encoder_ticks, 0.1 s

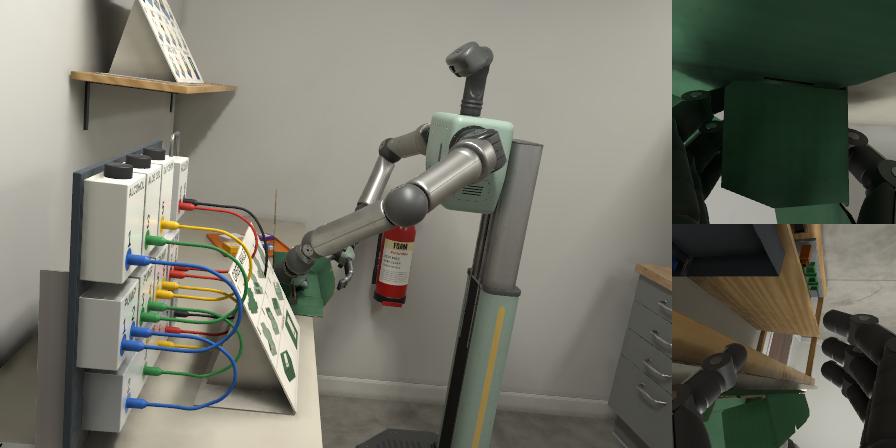R joints 58 71 -123 107 8 8 -65, 379 -235 806, 34 67 -66, -94 23 -26, 59, tips 0 -39 145, 23 38 146, 0 38 147, -23 38 146. L joints 62 47 -100 86 -16 24 -40, 552 83 884, 15 -83 -54, 98 19 -1, 59, tips 0 41 145, 23 -42 145, 0 -36 146, -23 -36 146. Torso joints 829. Base. Camera 579 1816 1451, -9 -97 -21, -99 6 13
2702,2856,645,3261,2142,2143,1314,59,0,-39,145,23,38,146,0,38,147,-23,38,146,2758,2583,907,3026,1867,2320,1598,59,0,41,145,23,-42,145,0,-36,146,-23,-36,146,829,0,0,2048

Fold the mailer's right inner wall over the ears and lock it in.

2714,2846,658,3238,2123,2157,1331,60,0,-39,145,23,39,146,0,39,146,-23,39,147,2750,2582,901,3021,1875,2308,1579,57,0,38,145,23,-38,146,0,-36,146,-23,-37,146,829,0,0,2048
